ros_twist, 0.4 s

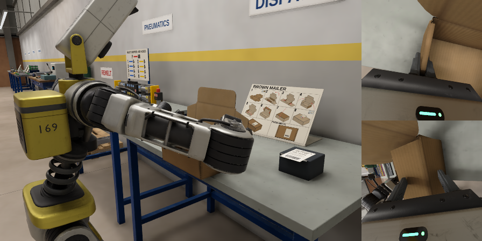R 466 -150 95, 37 68 -64, -1 -68 -73, 78. L 496 99 32, 46 0 -89, -1 -100 0, 9. Base. Camera -186 -832 431, 57 79 -23, 81 -59 -2

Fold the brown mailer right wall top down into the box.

right_twist: {linear: {x: 0.037, y: 0.040, z: -0.066}, angular: {x: -0.94, y: -0.12, z: -0.07}}
right_gripper: {position: 0.062}
left_twist: {linear: {x: 0.000, y: 0.000, z: 0.000}, angular: {x: 0.00, y: 0.00, z: 0.00}}
left_gripper: {position: 0.000}
cmd_vel: {linear: {x: 0.000, y: 0.000}, angular: {z: 0.000}}
